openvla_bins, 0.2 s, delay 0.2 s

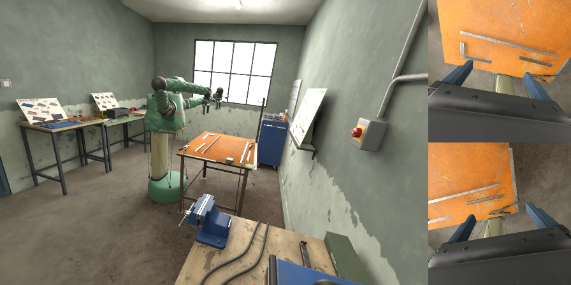R -83 -296 1784, -9 94 32, -28 28 -92, 110. L 52 -432 2225, -10 94 32, -28 28 -92, 110. Base. Camera 736, 9 -94 -32

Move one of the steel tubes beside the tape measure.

128 127 129 128 128 128 255 128 128 129 128 128 128 255 132 125 128
